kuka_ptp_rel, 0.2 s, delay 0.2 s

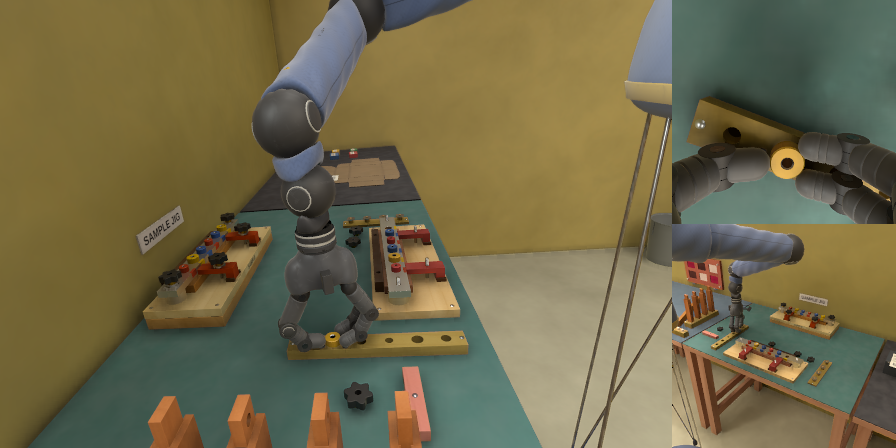R joints 80 9 -112 92 -68 -10 -33, 651 93 21, -3 -1 -100, -90 -44 3, 19, tips 0 -22 158, 15 20 160, -15 20 160. Torso joints 880. Camera 511 585 426, 21 -91 -36, -98 -19 -9

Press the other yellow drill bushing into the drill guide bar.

PTP_REL {A1 0.00, A2 -0.02, A3 0.00, A4 -0.05, A5 0.00, A6 0.03, A7 -0.03}
GRIP(0.9)
SET_thumb({thumb_x 0.0, thumb_y 6.8, thumb_z -4.7})
SET_index({index_x 0.0, index_y -6.8, index_z -3.8})
SET_middle({middle_x 0.0, middle_y -1.9, middle_z -3.8})
